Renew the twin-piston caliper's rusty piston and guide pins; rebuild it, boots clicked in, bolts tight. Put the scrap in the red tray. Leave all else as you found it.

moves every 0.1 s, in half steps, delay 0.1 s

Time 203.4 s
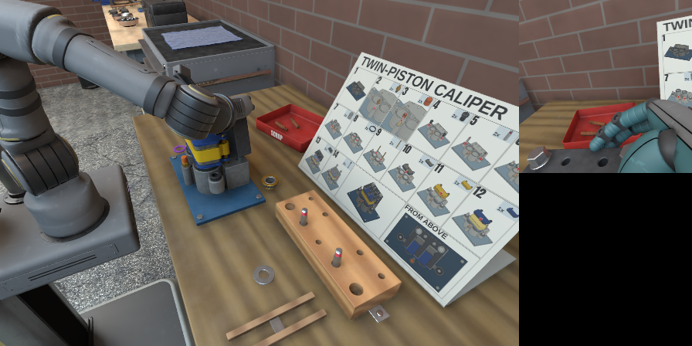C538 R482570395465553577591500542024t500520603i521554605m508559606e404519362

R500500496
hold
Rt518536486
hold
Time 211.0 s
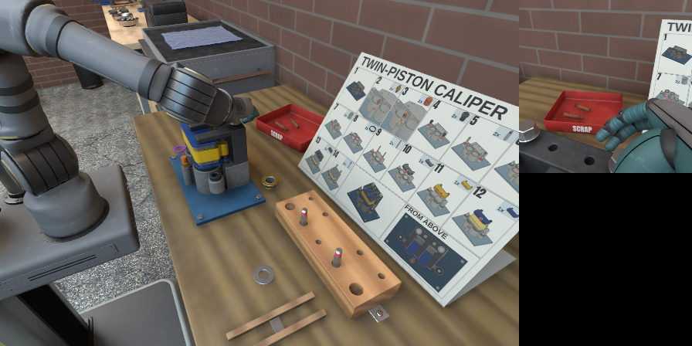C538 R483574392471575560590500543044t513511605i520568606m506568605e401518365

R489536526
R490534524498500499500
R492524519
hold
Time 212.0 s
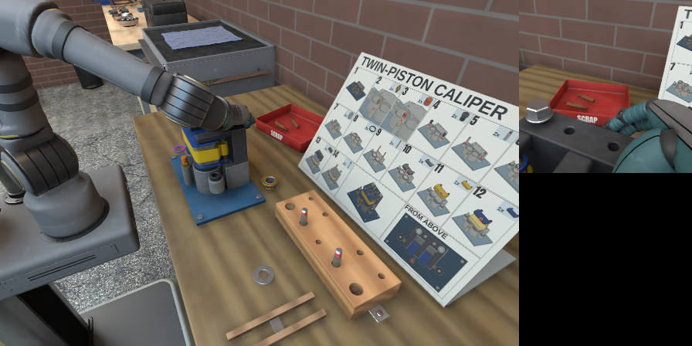C538 R481580396472577558590500544044t512511605i520567606m506567605e400518367

Ri500495500m500495500
Ri500494500m500495500
Rt501504500i500494500m500495500
Rt501504500i500494500m500495500
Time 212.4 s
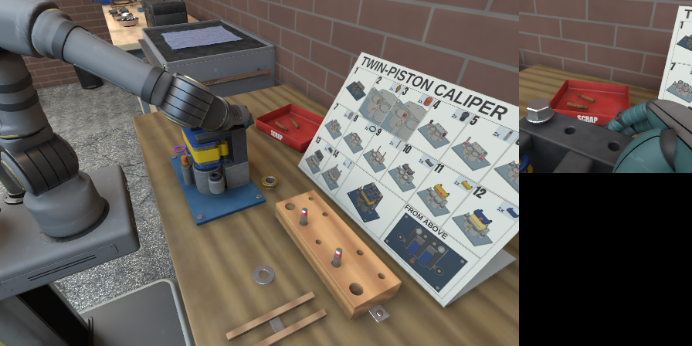C538 R481580396472577558590500544033t512515605i520561606m506561605e400518367

Rt501504500i500499500m500499500
Rt501505500m500501500
Rt501508499i499494499m500496499
Rt502522494i498486496m499488496
Rt504534486i498478493m499481492
Rt505537483i498478492m499480491
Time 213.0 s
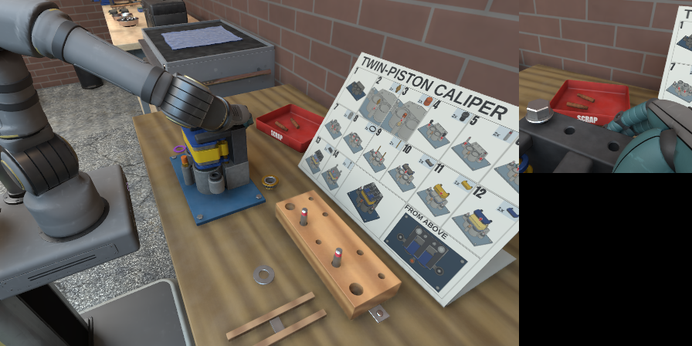C538 R481580396472577558590500543027t512519604i521559605m505559605e400518367

Rt504531487i498480494m499483493
Rt504529489i497482494m499484494
Rt504532487i497480494m499483494
Rt504531488i497481494
Rt503527490i498483495m500486495
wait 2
R500496500501500503500t504528490m499485494
R500492500503500504500t504531488i497481494m499484494
R500488500504500505500t505535485i497480493m498482492
R500486500504500505500t505538482i497478492m498481491
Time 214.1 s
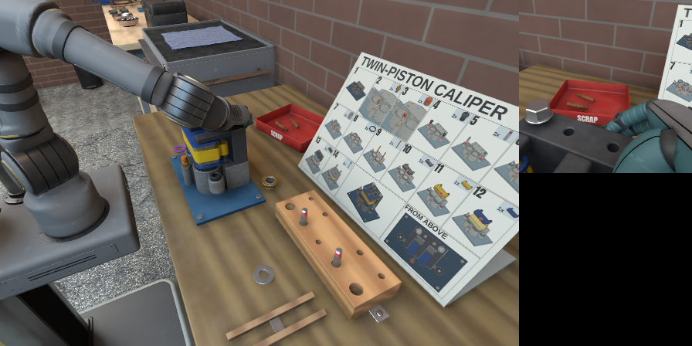C538 R481580396471576559590501543027t511519604i520558606m506559605e400518366

hold
R501488498
Rt508538482
hold
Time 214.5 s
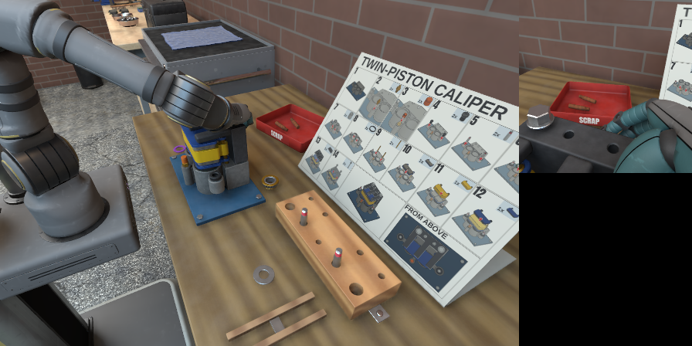C538 R481579397470574560590502543026t510519604i520558606m504559605e400518366

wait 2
R502490496502500501500t509540480i497477491m501479490
R502486496t509541480
R502482496503500504500
R501480498503500504500
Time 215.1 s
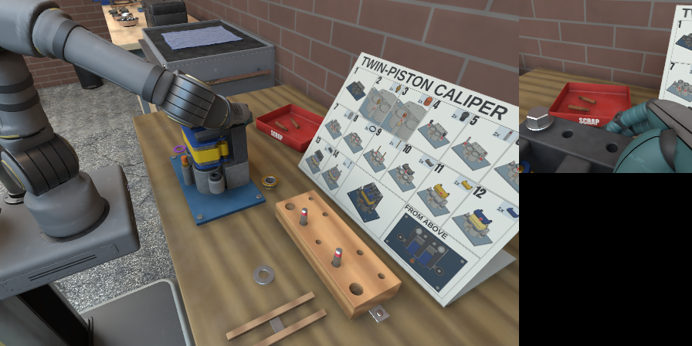C538 R481579397470574560590502543026t511519604i521558605m508558605e400518366

R503478499504500505500
R501478498t508541479
R501480498
hold
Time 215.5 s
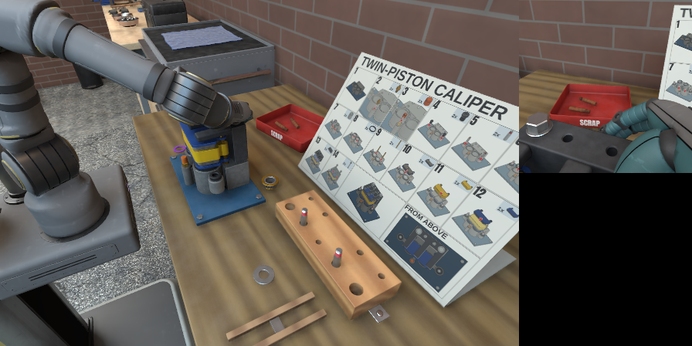C538 R481577397468572561590503543026t508519604i521557605m508558605e400518366

hold
hold
hold
hold
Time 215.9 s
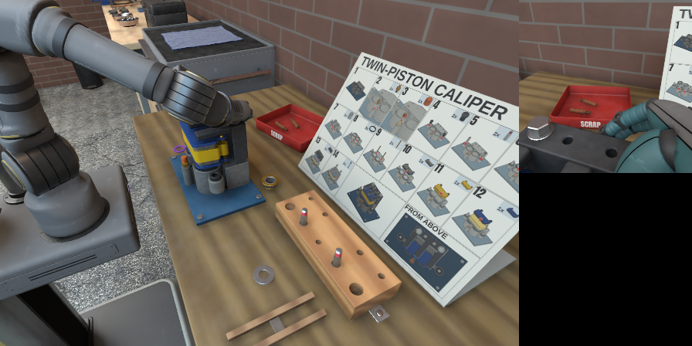C538 R481577397469572562590503542026t507519604i521557605m508558605e400518366

hold
hold
hold
hold
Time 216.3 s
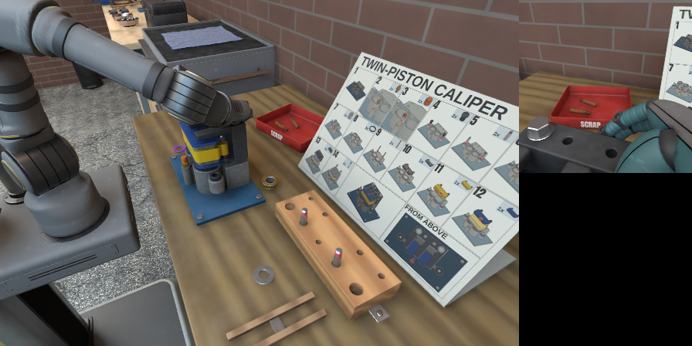C538 R481577397469572562591503542026t507519604i521557605m508558605e400518366

hold
hold
hold
hold
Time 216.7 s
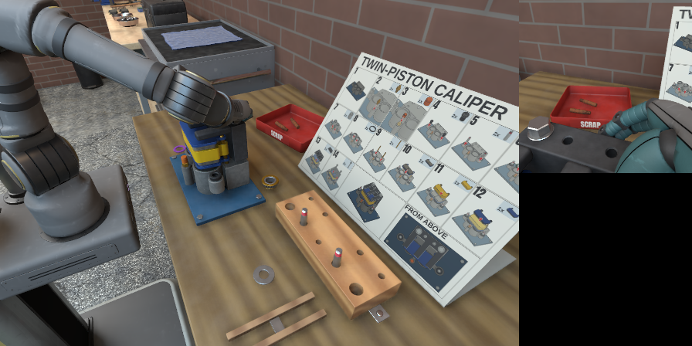C538 R481577397469572562591503542026t507519604i521557605m508558605e400518366

hold
hold
R502494496502500501500
R502502496
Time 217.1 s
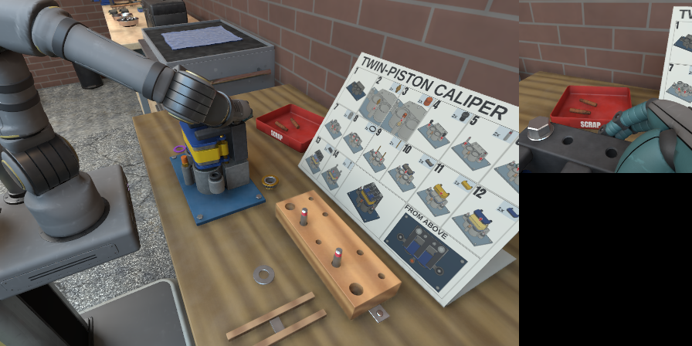C538 R481577397469572562591503542026t507519604i521557605m508558605e400518366

R501508498501502503500
R501512498501502503500
R501512498
hold
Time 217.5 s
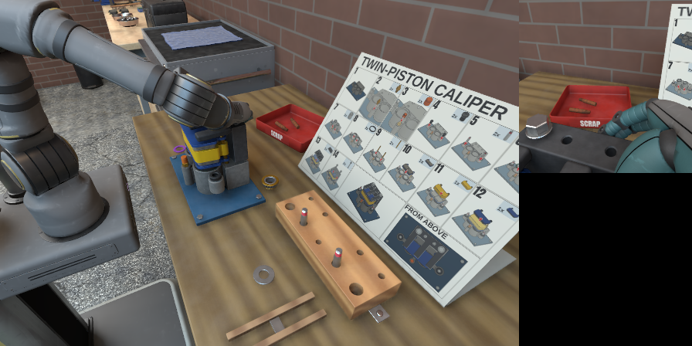C538 R481578397468571563591504541026t508519604i521557605m509558605e401518366

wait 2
R502498501t504523493i498488496m497489496
Rt499500500i499500500m500499500
Rt500499500i500501500m500501500
Rt501499500i500502500m501502500
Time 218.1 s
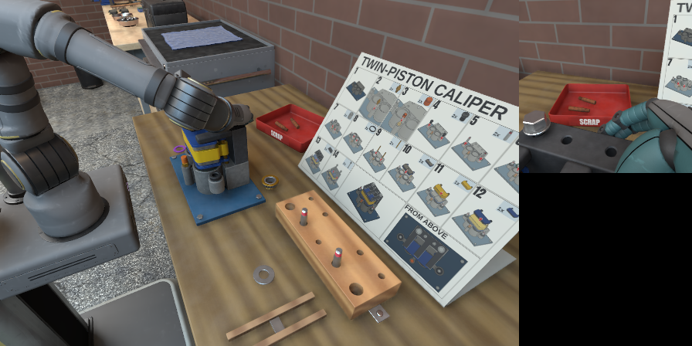C538 R482579397468571563591504541029t507517604i521558605m509558605e401518365

Rt501499500i500502500m500502500
Rt501499500i500503500m500503500
R500500500t503493500i500508500m499508500
Rt506491500i499508500m498508500
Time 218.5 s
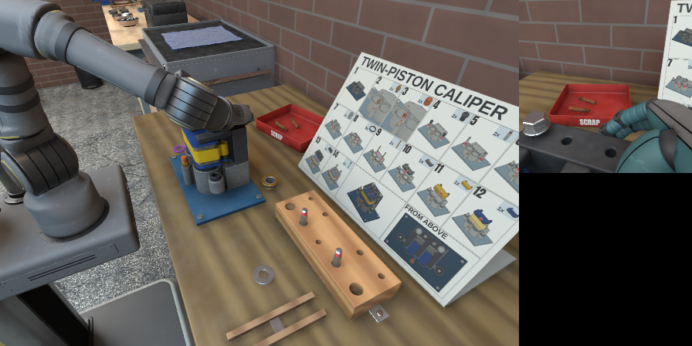C538 R482579397468571563591504541035t507515604i521562606m509562605e401518365

Rt507492500m497505500
Rt508495500
Rt508497500
R499498502499502502500t508498500m499500500
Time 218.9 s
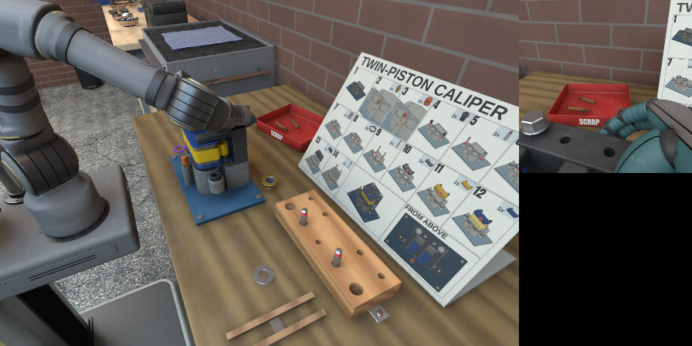C538 R482579397468571563591504541046t510509604i520568605m506568605e402518365

R500494500496500498500t508499500
R501488498491498491500
R504476488487496486500t508500501
R510460476489496487500
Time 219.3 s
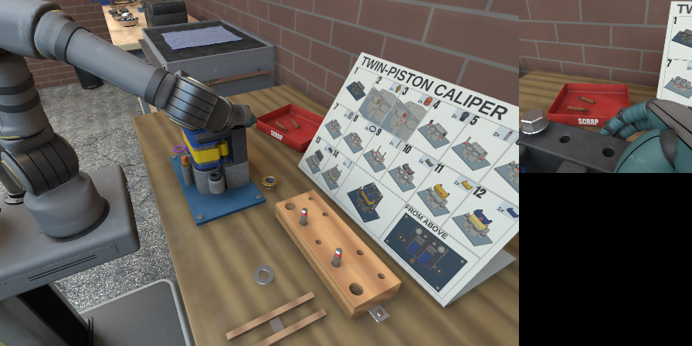C538 R482578396470574560591502542046t511509604i520568605m505568605e401518366

R517442464t509501501
R523430451
R531422453498502499500t506502500
R544422464496506500500t497502500
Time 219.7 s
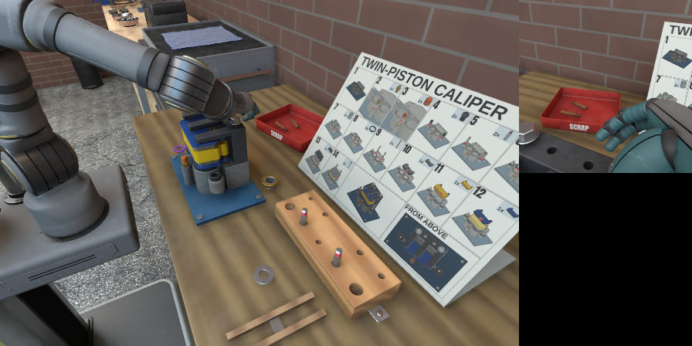C538 R485569390472577558590500543045t519510605i520568605m505568605e401518365

R558422497488514501500t494501500
R576426536479524500500
R590428570472534501500
R595428591469540499500
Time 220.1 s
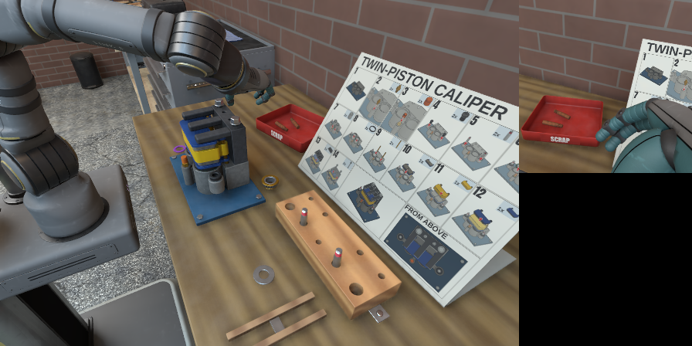C538 R495558392476581553594505534044t514511605i520568605m505568605e404519364

R587430596469544499500
R570434591467544498500
R545448578467544498500
R521466563467544498500
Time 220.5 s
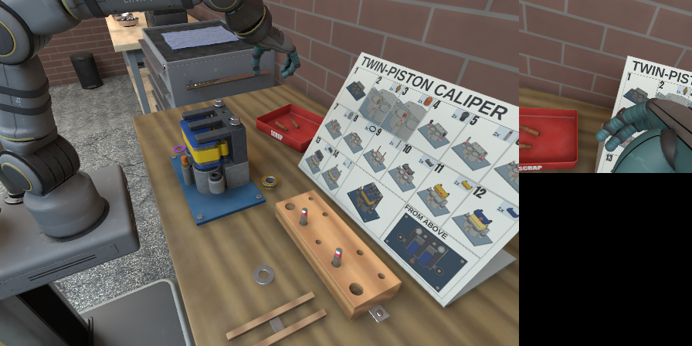C538 R507549405486590542599510512044t513511605i520568605m505568605e411521367

R495492549470542498500
R471516539470542498500
R448534529467544498500
R433544524466544500500
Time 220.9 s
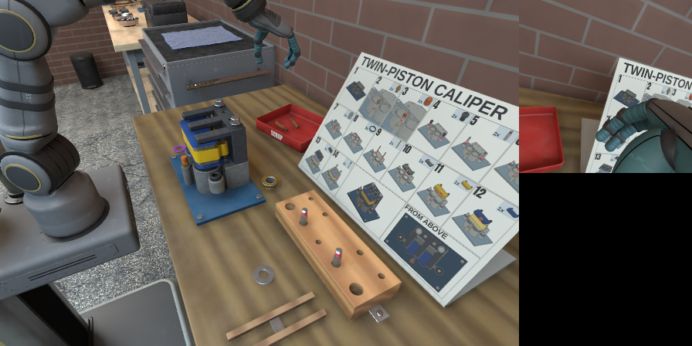C538 R504550411495596529599509488044t513511605i520568605m505568605e408520372

R414548513464544499500
R391550501466544500500
R376548491466542500500
R372546485468540501500
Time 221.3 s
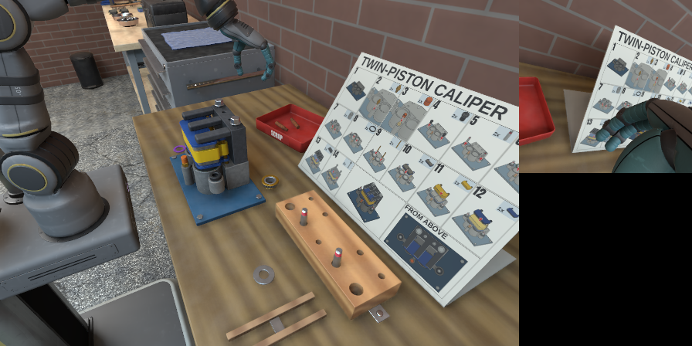C538 R490557412499599512594505465044t513511605i520568605m505568605e397517374

R393544484474532502500
R425546488481522501500
R456548493
R480548496495506502500
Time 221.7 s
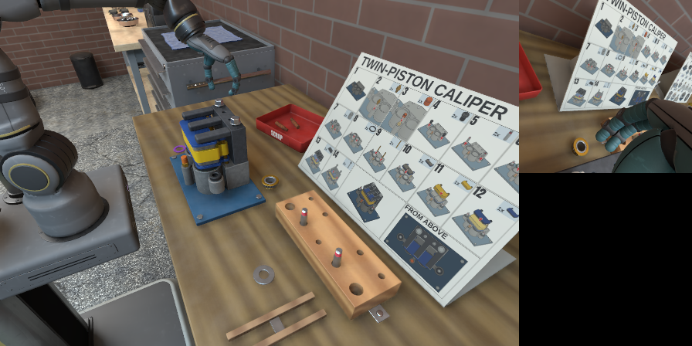C538 R476564410500600500588500452044t513511605i520568605m505568605e388517373

R492540498
R498526499
hold
hold
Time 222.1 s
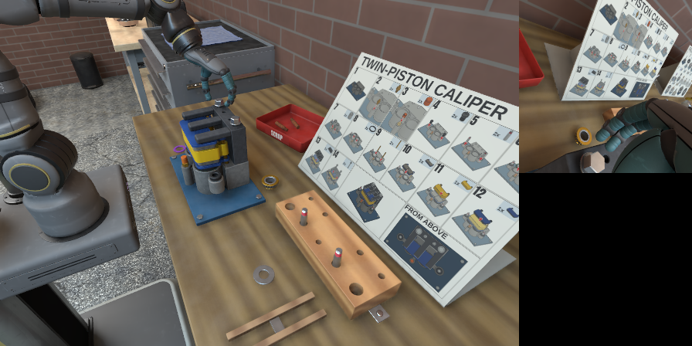C538 R475569410500600499587500451044t513511605i520568605m505568605e388517373

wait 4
R503500499
hold
R504500497
hold
hold
hold
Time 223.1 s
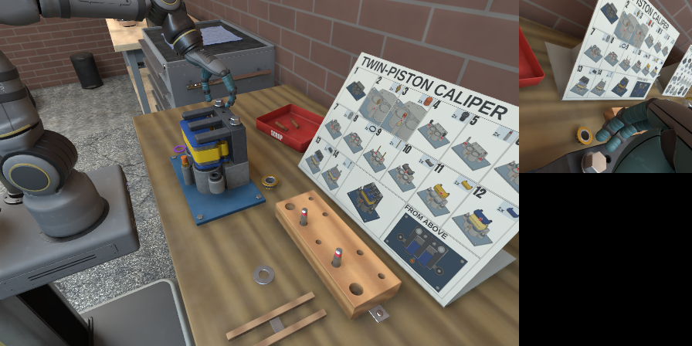C538 R475569409500600500587500451044t513511605i520568605m505568605e388517373

hold
Rt499505500i500495500m500495500
hold
Ri500495500m500495500
Rt500505500i500494500m500495500
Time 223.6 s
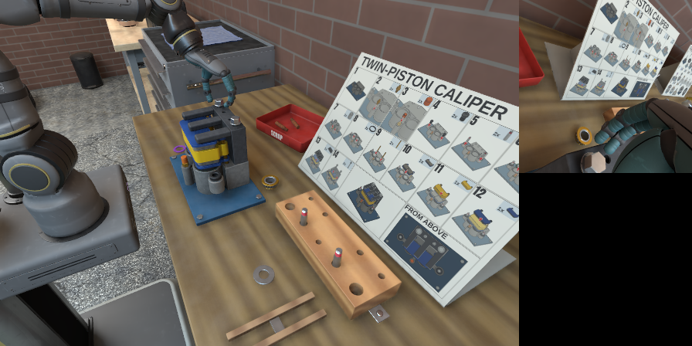C538 R475569409500600499587500451036t513515605i520563606m505563605e388517373

Rt500505500i500494500m500495500
Rt500505500i500494500m500495500
Rt500505500i500494500m500495500
Rt500506500i500494500m500495500
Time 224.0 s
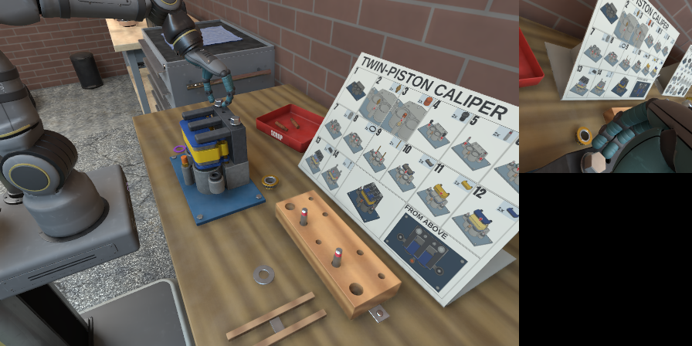C538 R475569409500600499587500451025t513520605i520557606m505557605e388517373

Rt500506500i500494500m500495500
Rt500506500i500494500m500495500
Rt500506500i500494500m500495500
Rt500501500i500498500m500495500
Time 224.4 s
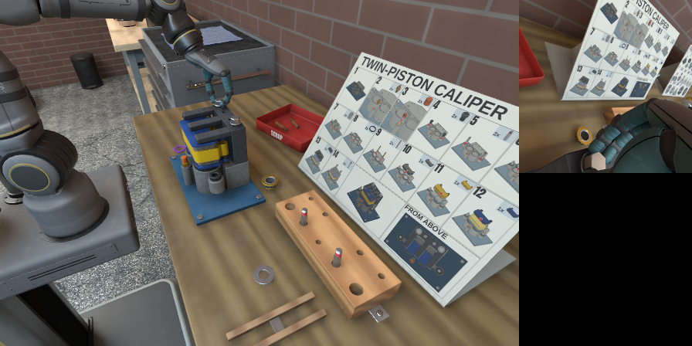C538 R475569409500600500587500451014t513525605i521551606m505552606e388517373

Rt500503499i499497499m500499499
Rt501510497i499495498m500496498
Rt501517495i498492497m500494497
Rt502520493i498490496m499491496
R500500500500474500500e475506500
R500500500502428501500m499490495
R501500498502384501500
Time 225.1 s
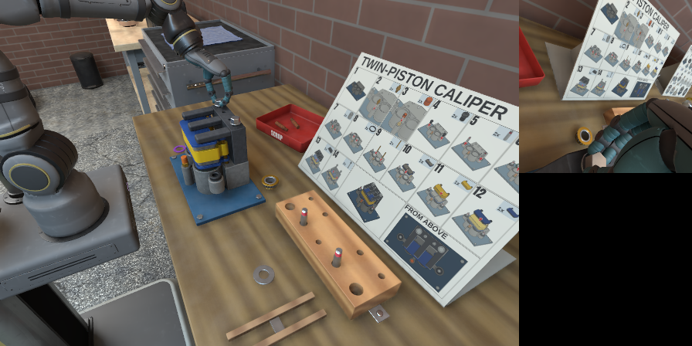C538 R475569410500600500589500455010t513528605i520548605m505552606e385517373

R501500498502358501500
R502500501501348498500
R502500501502348496500t497517494i498490497m501491496
R503500504502356496500
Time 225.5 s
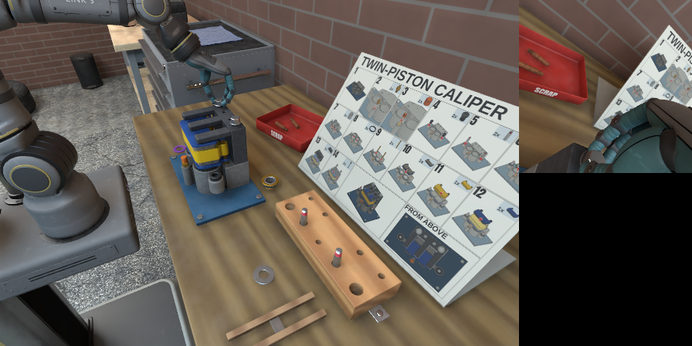C538 R475569409498600500597502523009t519529604i520550605m504550606e380518368

R501500503502394496500t491515494
R502498501
R502498501501472498500t488515494i498489496
Rt494516494i498491497m500491496
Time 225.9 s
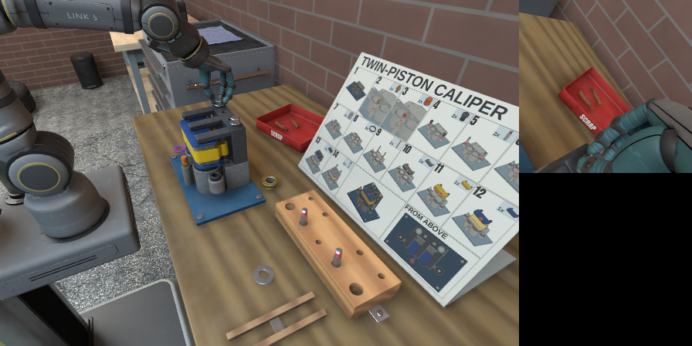C538 R475569410500600500572500569006t521530604i520547605m505551605e384518366

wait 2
Rt494515494i498493497m500492496
Rt493508497i499498499m500497498
R502498496t492496500i500507500m500504499
Rt491489500i500513500m501509500
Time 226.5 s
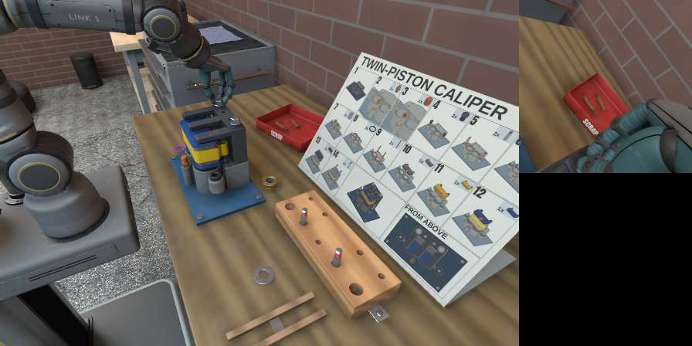C538 R475569410500600500570500571006t521530604i520547605m505551605e384518366

Rt491487500i500514500m501510500
Rt492488500i500509500m500507500
Rt498495500m500503500
Rt500499500
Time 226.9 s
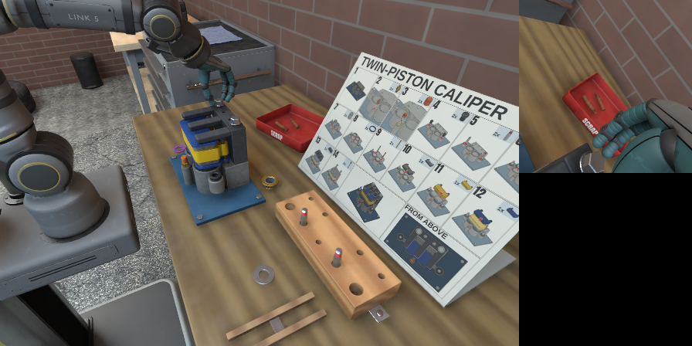C538 R475569409500600500570500571030t512518604i520560605m505560605e384518366

R502498501500502500500
R502484501500516500500
R503470499500530500500
R504466493500542500500
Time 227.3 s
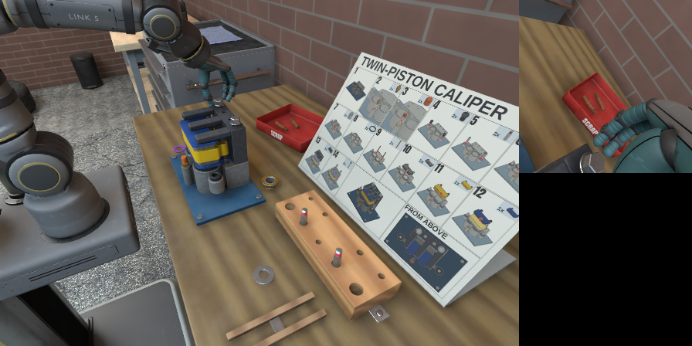C538 R475568410500600500572500569030t512518604i520561605m505561605e383518365

R508470484500548500500
R516480470500550500500
R524488454500550500500
R531496437500550500500
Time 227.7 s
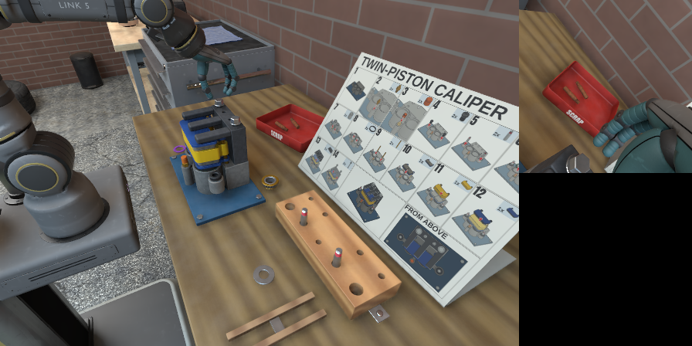C538 R476564407500600500587500550030t512518604i520561605m505561605e381518366

R536500426500550500500
R539500421500550500500
R539500421500550500500
R535500428498550499500
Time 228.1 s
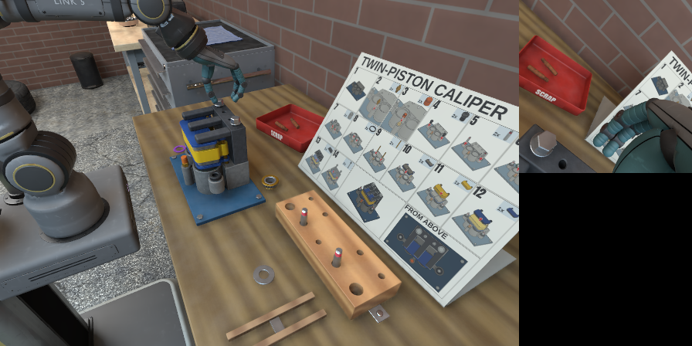C538 R481564397500600500597500525030t512518604i520561605m505561605e381518367

R529502441498550499500
R520506461498550499500
R512514477500550500500
R507528490500550500500
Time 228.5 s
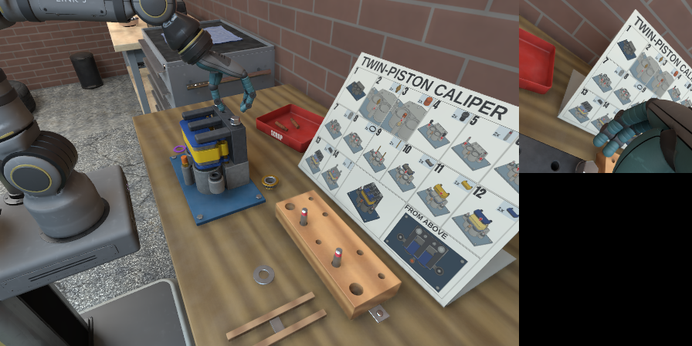C538 R485564388500600500600500499030t512518604i520561605m505561605e383518369

R505536496500546500500
R503530499500534500500
hold
hold
